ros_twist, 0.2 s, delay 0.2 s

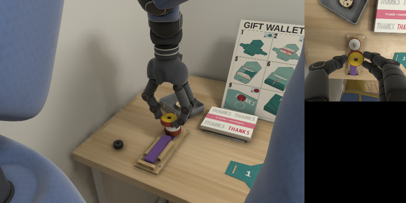R 532 190 95, -1 -1 -100, 20 -98 0, 41, tips 0 -32 176, 15 31 178, -15 31 178. Camera 33 -227 553, 61 58 -53, 66 -75 -6

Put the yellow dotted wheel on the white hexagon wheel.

twist: {linear: {x: 0.000, y: 0.001, z: 0.000}, angular: {x: 0.00, y: 0.00, z: 0.00}}
gripper: {position: 0.026}
thumb: {thumb_x: 0.000, thumb_y: 0.000, thumb_z: 0.000}
index: {index_x: 0.000, index_y: 0.000, index_z: 0.000}
middle: {middle_x: 0.000, middle_y: 0.000, middle_z: 0.000}
